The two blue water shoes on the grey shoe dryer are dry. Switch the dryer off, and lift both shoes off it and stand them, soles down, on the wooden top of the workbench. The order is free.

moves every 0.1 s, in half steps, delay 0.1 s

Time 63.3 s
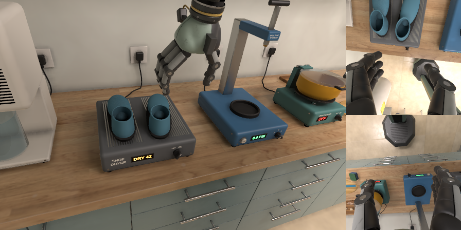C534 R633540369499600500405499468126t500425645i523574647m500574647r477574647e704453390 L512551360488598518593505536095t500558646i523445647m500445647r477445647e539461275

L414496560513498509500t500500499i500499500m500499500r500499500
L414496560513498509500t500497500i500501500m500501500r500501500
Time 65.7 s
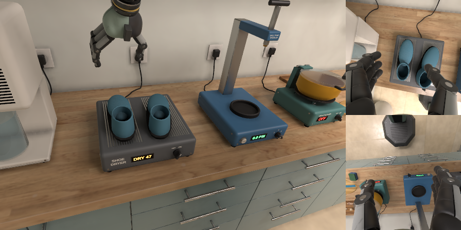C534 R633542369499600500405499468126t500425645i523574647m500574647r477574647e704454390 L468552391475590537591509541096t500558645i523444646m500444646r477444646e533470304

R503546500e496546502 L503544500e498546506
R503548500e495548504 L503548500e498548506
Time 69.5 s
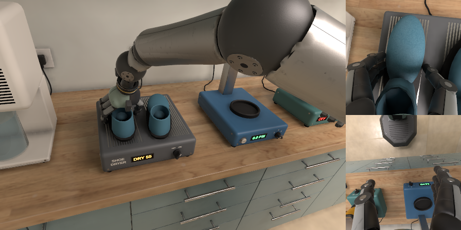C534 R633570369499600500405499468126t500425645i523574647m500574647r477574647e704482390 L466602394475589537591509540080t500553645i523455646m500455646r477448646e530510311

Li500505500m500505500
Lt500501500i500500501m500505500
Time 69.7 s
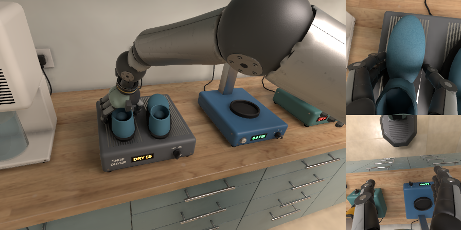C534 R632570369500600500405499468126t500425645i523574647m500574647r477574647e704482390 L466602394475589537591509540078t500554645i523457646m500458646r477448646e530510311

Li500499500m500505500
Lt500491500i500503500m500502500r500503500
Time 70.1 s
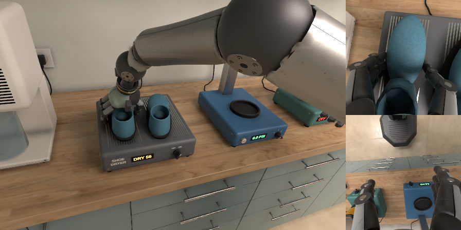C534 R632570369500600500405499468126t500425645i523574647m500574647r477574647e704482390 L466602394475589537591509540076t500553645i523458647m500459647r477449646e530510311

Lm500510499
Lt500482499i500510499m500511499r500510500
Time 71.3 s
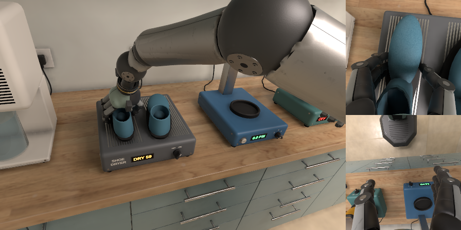C534 R632570369499600500405499468126t500425645i523574647m500574647r477574647e704482390 L466603394475590537591509540063t500545645i523463647m500464647r477456647e530510311

hold
hold
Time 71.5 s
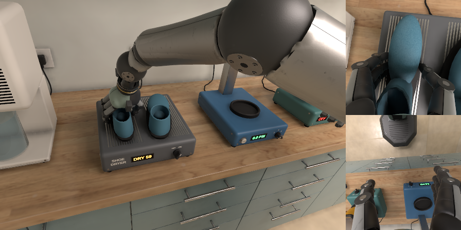C534 R632570369500600500405499468126t500425645i523574647m500574647r477574647e704482390 L466603394475590537591509540062t500544645i523463647m500465647r477457646e530510311

L502494497
L502490497
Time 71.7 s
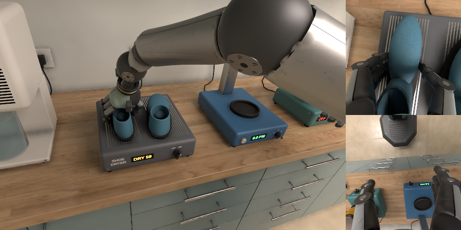C534 R632570369500600500405499468126t500425645i523574647m500574647r477574647e704482390 L466603394475590537591509540061t500544645i523464646m500466646r477458646e530510311

L503484500
L503474500
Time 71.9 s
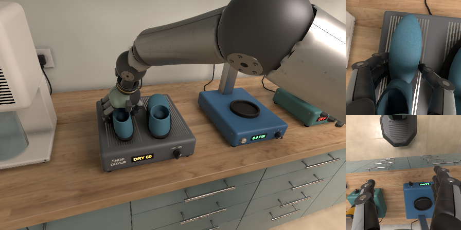C534 R632570369500600500405499468126t500425645i523574647m500574647r477574647e704483390 L466602394475590537591509540060t500544645i523464646m500466646r477458646e530510310

L503466500
L504460498
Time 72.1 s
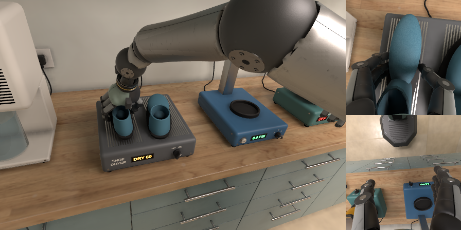C534 R632570369500600500405499468126t500425645i523574647m500574647r477574647e704483390 L466599394475589537591509540059t500543645i523464646m500466646r477458646e530509310

L504458498
L504470498
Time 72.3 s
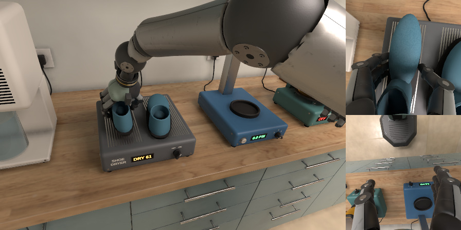C534 R632570369500600500405499468126t500425645i523574647m500574647r477574647e704482390 L466595394475589537591509540058t500543645i523464646m500466646r477458646e531507310

hold
hold
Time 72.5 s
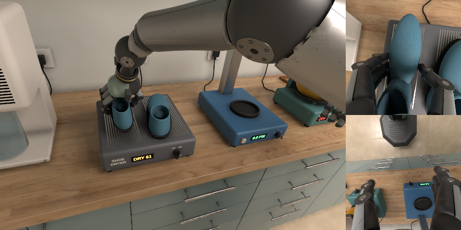C534 R633570369499600500405499468126t500425645i523574647m500574647r477574647e704482390 L466593394475589537591509540058t500542645i523464646m500466646r477459646e531506309

L503496500
hold
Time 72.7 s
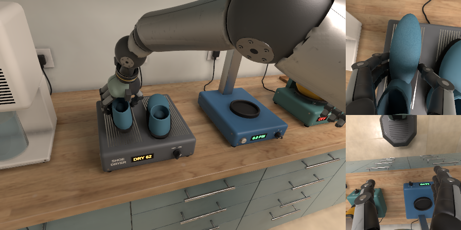C534 R632570369500600500405499468126t500425645i523574647m500574647r477574647e704482390 L466593394475590537591509540058t500542645i523465646m500466646r477459646e531506309

hold
L504494498
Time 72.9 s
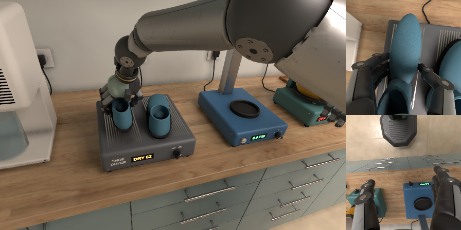C534 R632570369500600500405500468126t500425645i523574647m500574647r477574647e704482390 L466593394475590537591509540058t500542645i523465646m500466646r477459646e531506310

L504492498
hold
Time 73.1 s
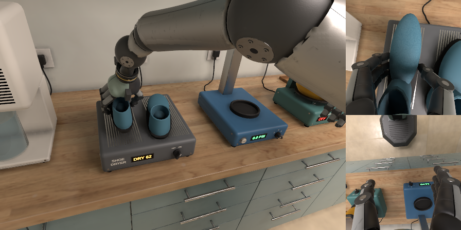C534 R632570369500600500405499468126t500425645i523574647m500574647r477574647e704482390 L466593394475589537591509540057t500542645i523465646m500466646r477459646e531506309

hold
hold
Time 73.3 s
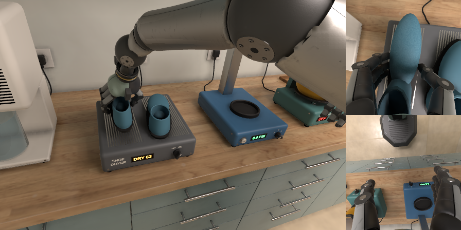C534 R632570369500600500405499468126t500425645i523574647m500574647r477574647e704482390 L466593394475589537591509540057t500542645i523465646m500466646r477459646e531505309

L486496478t500484498i500512499m500511499r500508500
L468494455e488516482
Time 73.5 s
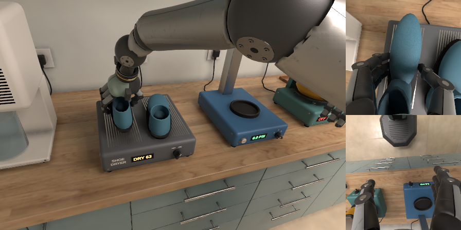C534 R632570369500600500405499468126t500425645i523574647m500574647r477574647e704482390 L465593394475589537591509540056t500542645i523465646m500468646r477459646e531505309

L450494436e489512478
L438496425500502500500e494504484
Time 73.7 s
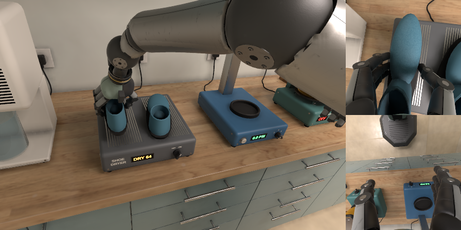C534 R633570369499600500405499468126t500425645i523574647m500574647r477574647e704483390 L461593389476589537591508540055t500542645i523466647m500469646r477460646e530507307

L433492421e499500492
L434494420500502500500e497506498
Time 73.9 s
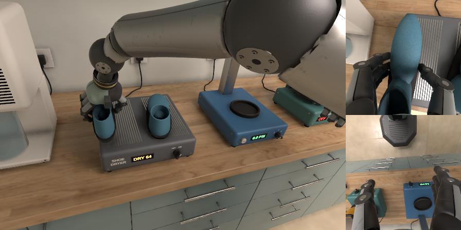C534 R632570369500600500405500468126t500425645i523574647m500574647r477574647e704482390 L453593380476590538592508539055t500542645i523466647m500469646r477460646e530507304

L435496423500502500500e492518497
L438504425502502501500e485530497
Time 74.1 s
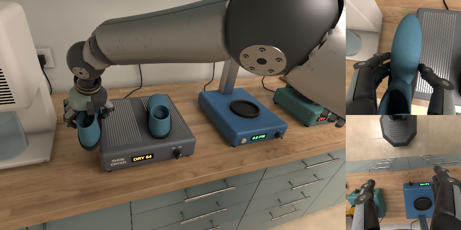C534 R632570369499600500405499468126t500425645i523574647m500574647r477574647e704483390 L445592372477590538592508538054t500542645i523466647m500469646r477460646e530507303

L450536438502502501500
L467568457
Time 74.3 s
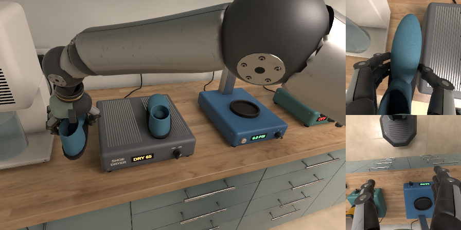C534 R633570369499600500405499468126t500425645i523574647m500574647r477574647e704482390 L438594364477589538592508538054t500542645i523467647m500469646r477461647e528509302

L484588477
L497590493
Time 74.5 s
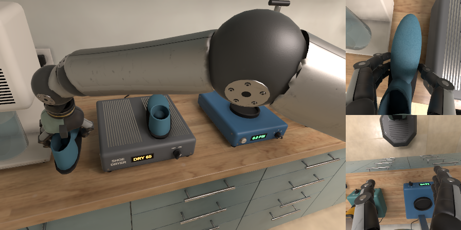C534 R632570369499600500405499468126t500425645i523574647m500574647r477574647e704482390 L435603360477589538593508537054t500542645i523467647m500469646r477461647e526516302

L506578499
L507558497
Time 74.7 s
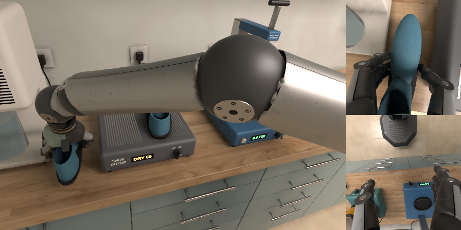C534 R632570369500600500405499468126t500425645i523574647m500574647r477574647e704482390 L435614360477590538593508537054t500541645i523467647m500469646r477461647e524522303

L506540499
L504530498500500500500t500488499i500507499m500505499r500504500
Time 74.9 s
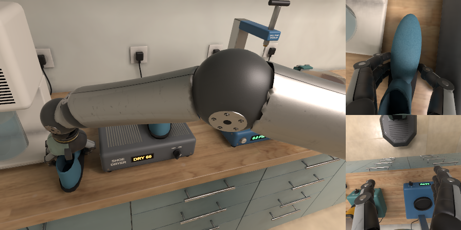C534 R632570369499600500405499468126t500425645i523574647m500574647r477574647e704482390 L435620360477589538592508537054t500541645i523467647m500470646r477461647e524526304

L504516498t500496500i500503500m500502500r500501500
Lt500501500i500499500m500499500r500499500
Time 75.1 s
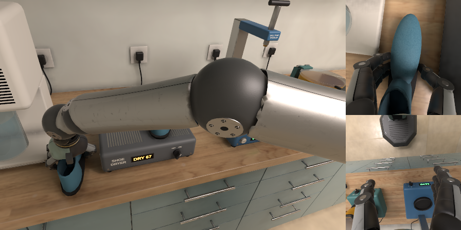C534 R633570369499600500405499468126t500425645i523574647m500574647r477574647e704482390 L435623360477590538593508537054t500542645i523466647m500469646r477460647e523529305

hold
Li500499500m500499500r500499500
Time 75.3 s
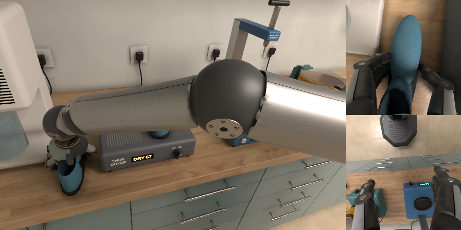C534 R633570369499600500405499468126t500425645i523574647m500574647r477574647e704482390 L435623360477590538592508537057t500543645i523465647m500468647r477459647e523530305

Lt500500499m500499500r500499500
Lt500502500i500498500m500497500r500497500
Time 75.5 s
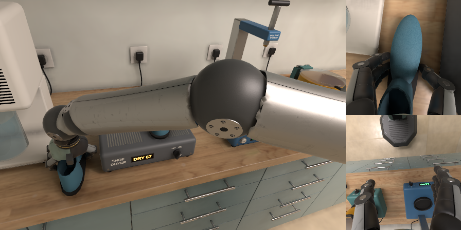C534 R633570369499600500405499468126t500425645i523574647m500574647r477574647e704482390 L435623360477590538592508537059t500545645i523464647m500467647r477458647e523530305

Lt500505500i500491499m500491500r500493500
Lt500509500i500485499m500483500r500490500
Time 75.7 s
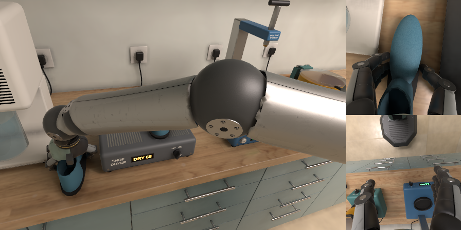C534 R632570369500600500405499468126t500425645i523574647m500574647r477574647e704482390 L435623360477590538592508537062t500546645i523463647m500466647r477457647e523530305

Lt500513500i500485500m500483500r500489500
Li500488500m500486500r500491500
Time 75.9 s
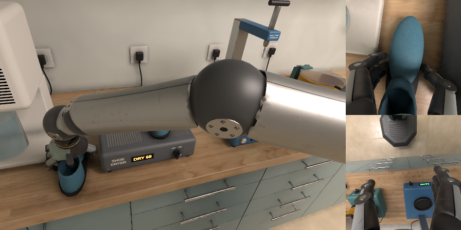C534 R632570369500600500405499468126t500425645i523574647m500574647r477574647e704482390 L435623360477590538592508537076t500551645i523454647m500456647r477451647e523530305

Lt500506500r500495500
Lt500501500i500497500r500499500
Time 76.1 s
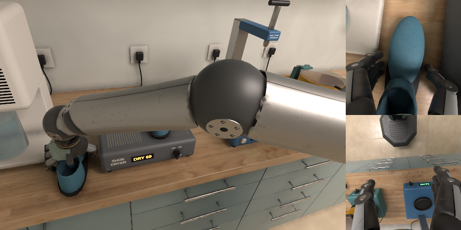C534 R632570369500600500405499468126t500425645i523574647m500574647r477574647e704482390 L435623360477590538592508537092t500557645i523447647m500448647r477445647e523530305

Lt500498500
hold
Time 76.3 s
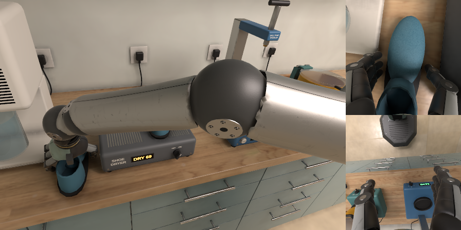C534 R632570369500600500405499468126t500425645i523574647m500574647r477574647e704482390 L435623360477590538592508537093t500557645i523446647m500446647r477445647e523530305

hold
L504498498
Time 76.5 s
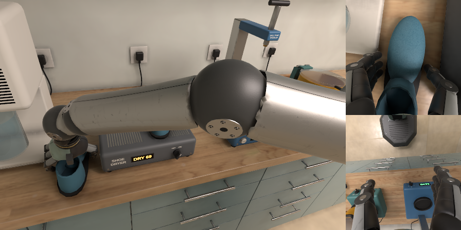C534 R632570369500600500405499468126t500425645i523574647m500574647r477574647e704482390 L435623360477590538592508537092t500556645i523445647m500446647r477445647e523530305

hold
hold
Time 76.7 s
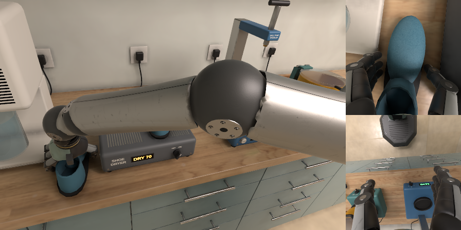C534 R632570369499600500405499468126t500425645i523574647m500574647r477574647e704482390 L435623360477590538592508537092t500556645i523445647m500446647r477445647e523530305

hold
L504470498
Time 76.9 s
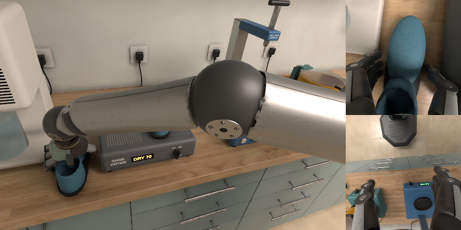C534 R632570369499600500405499468126t500425645i523574647m500574647r477574647e704482390 L435623360477590538592508537092t500556645i523445647m500446647r477445647e523530305

L504442498
L506414499
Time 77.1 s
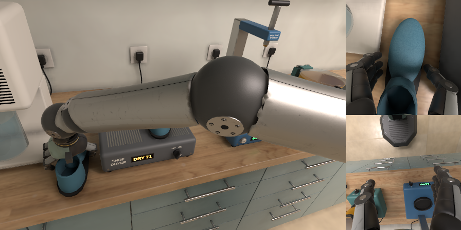C534 R632570369500600500405500468126t500425645i523574647m500574647r477574647e704482390 L435619360477589538592508537092t500556645i523445647m500446647r477445647e523529305

L508402499t500501500m500499500
L520396507500502500500
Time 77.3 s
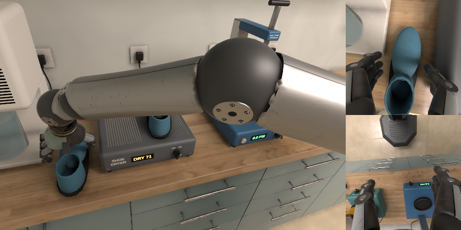C534 R632570369500600500405500468126t500425645i523574647m500574647r477574647e704482390 L435610360477589538592508537092t500556645i523445647m500446647r477445647e524523304

L534404514499504502500
L555418526497506500500e523436492
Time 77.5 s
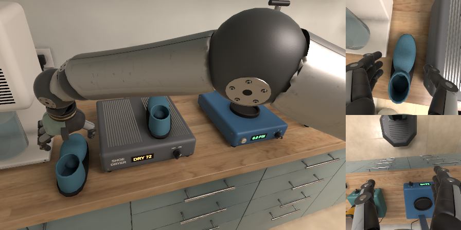C534 R633570369500600500405500468126t500425645i523574647m500574647r477574647e704482390 L437600361477589539593508536093t500556645i523445647m500445647r477445647e526516302

L572438536498510499500e525442493
L581450544498512499500e527444499
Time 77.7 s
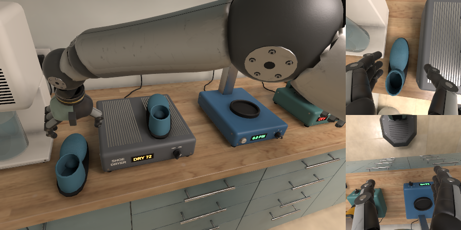C534 R633570369500600500405500468126t500425645i523574647m500574647r477574647e704483390 L444592365478589539594509534093t500557645i523445647m500445647r477445647e529507300

L584458544497512500500e528448505
L587466546498510499500e528456505
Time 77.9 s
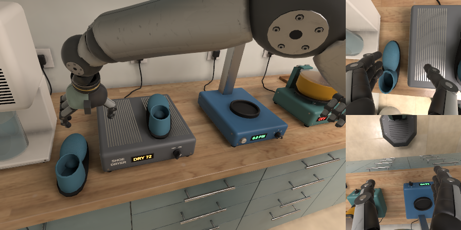C534 R632570369500600500405499468126t500425645i523574647m500574647r477574647e704482390 L452587370479590539595509529093t500557645i523445647m500445647r477445647e532500299

L589474547498510499500e526464508
L591484549498512499500e522470510
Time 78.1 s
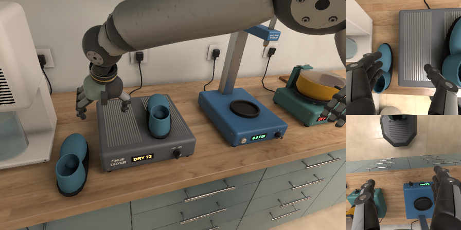C534 R633570369500600500405500468126t500425645i523574647m500574647r477574647e704483390 L461584375481590539596509526093t500557645i523445647m500445647r477445647e536495299

L594492551498512499500
L592496550498512499500
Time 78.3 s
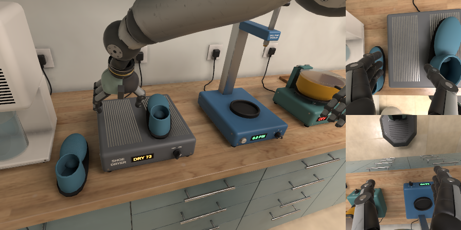C534 R633570369499600500405499468126t500425645i523574647m500574647r477574647e704483390 L471582381483590540597509521093t500557645i523445647m500445647r477445647e538491300

L592498550498512499500
L591498549498510499500
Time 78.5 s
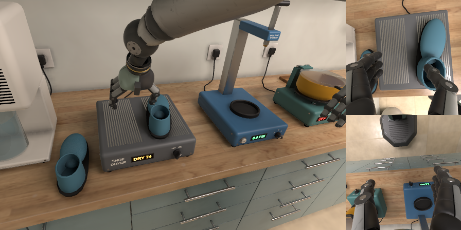C534 R632570369500600500405500468126t500425645i523574647m500574647r477574647e704483390 L481582386485591540598509517093t500557645i523445647m500445647r477445647e541488301

L589498547500510500500e506496512
L570496536500508500500e497504505
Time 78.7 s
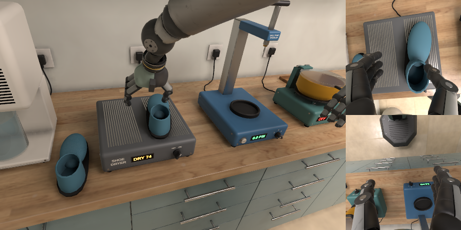C534 R633570369500600500405500468126t500425645i523574647m500574647r477574647e704483390 L491583392486591540599509513093t500557645i523445647m500445647r477445647e543485304

L546496522500506500500e494506505
L525498510e497506505
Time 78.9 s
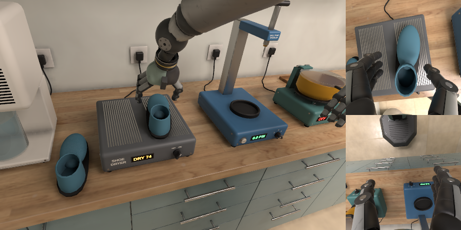C534 R633570369499600500405499468126t500425645i523574647m500574647r477574647e704483390 L497582396487591540599509511093t500557645i523445647m500445647r477445647e543486304

hold
hold
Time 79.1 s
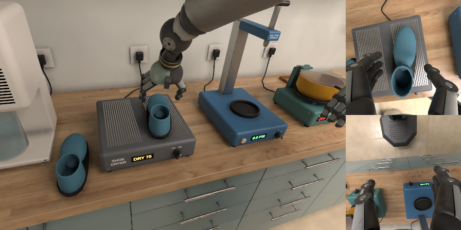C534 R632570369500600500405500468126t500425645i523574647m500574647r477574647e703482390 L499583396487591540599509510093t500557645i523445647m500445647r477445647e543486304

hold
L502518504
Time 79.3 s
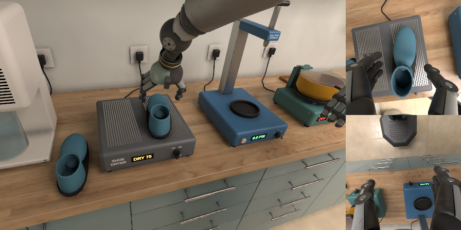C534 R632570369500600500405499468126t500425645i523574647m500574647r477574647e704483390 L499583396488591540599509510093t500557645i523445647m500445647r477445647e543486304

L500540510
L498552513
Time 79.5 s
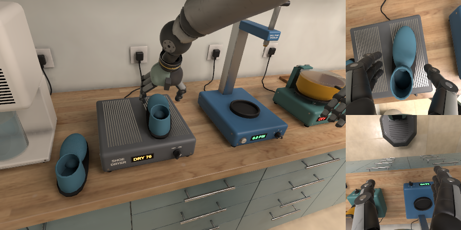C534 R633570369499600500405499468126t500425645i523574647m500574647r477574647e704483390 L499585397488591540599509510093t500557645i523445647m500445647r477445647e543487304

L498550513
L501546508
